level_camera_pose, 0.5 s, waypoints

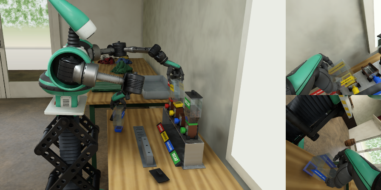R -145 587 1572, 4 93 36, -99 0 13, 39, tips 15 9 124, 15 84 125, 6 43 74, -10 40 66, -21 39 60. L 207 381 1506, 16 98 -11, -98 14 -15, 36, tips 15 -11 124, 15 -79 126, 7 -45 63, -10 -42 56, -22 -41 51. Base. Camera 1484, 1 30 95, 100 -2 0
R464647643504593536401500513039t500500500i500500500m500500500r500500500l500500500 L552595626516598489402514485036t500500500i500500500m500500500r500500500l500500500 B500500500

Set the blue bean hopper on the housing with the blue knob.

R464647643505593537401500513022t501508500i501492500m500500499r500500498l500500498 L557598623503600495401502485020t501488499i501512499m500501500l501500500
